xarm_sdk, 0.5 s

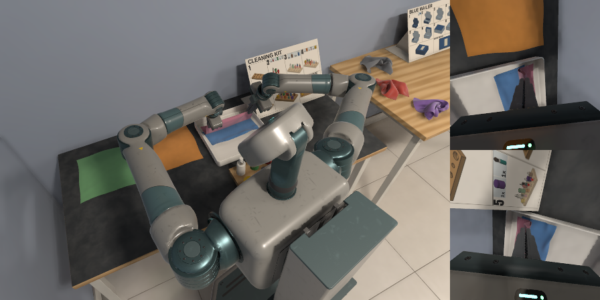R 626 -400 884, 48 -1 -88, -86 17 -47, 3. L 666 -193 884, 45 -18 -88, 86 -17 47, 2. Base. Camera -184 315 1810, 55 -38 -75, -60 -80 -4
right.set_servo_cartesian([625.5, -400.5, 883.9, -151.6, 4.5, -98.8])
right.set_gripper_position(17)
left.set_servo_cartesian([666.5, -193.3, 884.2, 151.6, 4.4, 76.4])
left.set_gripper_position(16)
base.move(0.0, 0.0, 0.0)

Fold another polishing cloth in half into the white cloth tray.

right.set_servo_cartesian([595.6, -394.4, 849.5, -149.3, 4.6, -98.7])
right.set_gripper_position(25)
left.set_servo_cartesian([636.6, -187.3, 849.6, 149.4, 4.3, 76.3])
left.set_gripper_position(25)
base.move(-0.1, -0.1, 0.0)
